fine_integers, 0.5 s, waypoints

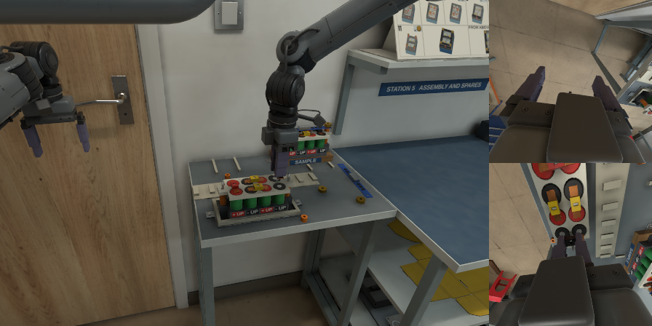R 265 -364 123, 0 0 -100, 100 -6 0, 21. L 419 146 174, 0 0 -100, 0 -100 0, 94. Base. Camera -325 -77 507, 83 -27 -49, -30 -95 2
26494,-36355,12302,22879,21499,-18,2089,41856,14605,17380,-31411,3,-6,9400,0,0,0

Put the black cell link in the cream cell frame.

26542,-36336,10861,22892,21489,-17,0,41845,14600,17369,-31414,2,-2,9400,-16,-19,0
